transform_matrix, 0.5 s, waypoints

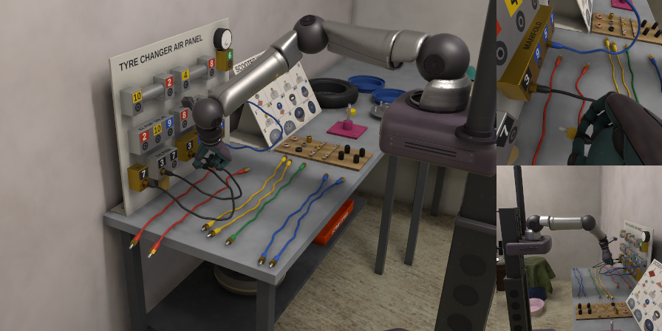R 631 152 903, 44 15 -89, -23 -93 -27, 1, tips 18 35 106, 18 57 108, 6 45 63, -10 42 56, -22 42 50. Base. Camera -173 1310 1616, 44 -78 -45, -87 -50 1
matrix: 0.868 -0.234 0.437 0.631 -0.326 -0.934 0.147 0.152 0.374 -0.271 -0.887 0.903; gripper: 0.001; thumb: 0.018 0.035 0.106; index: 0.018 0.057 0.108; middle: 0.006 0.045 0.063; ring: -0.010 0.042 0.056; little: -0.022 0.042 0.050
base: 0.000 0.000 0.000

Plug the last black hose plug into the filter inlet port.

matrix: 0.909 0.000 0.417 0.686 -0.075 -0.984 0.161 0.163 0.411 -0.178 -0.894 0.887; gripper: 0.000; thumb: 0.020 0.049 0.098; index: 0.021 0.043 0.099
